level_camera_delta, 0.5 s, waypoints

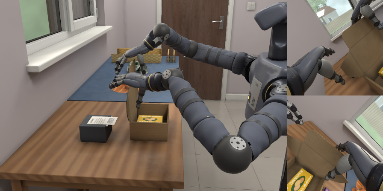R -60 336 1213, -16 99 -1, -99 -16 -4, 96, tips 15 -13 123, 21 106 124, 4 106 125, -12 107 122, -28 105 102. L -67 362 1007, -46 81 36, 71 58 -40, 96, tips 15 12 123, 21 -104 125, 4 -106 126, -13 -107 121, -28 -105 102. Base. Camera 1368, 0 34 94, 100 1 0

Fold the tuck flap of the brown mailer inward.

R500501500500500500500t500500500i500499500m500500500r500500500l500500501 L453516498511481504500t500500501i500499500m500500500r500500500l500500500 B500500500
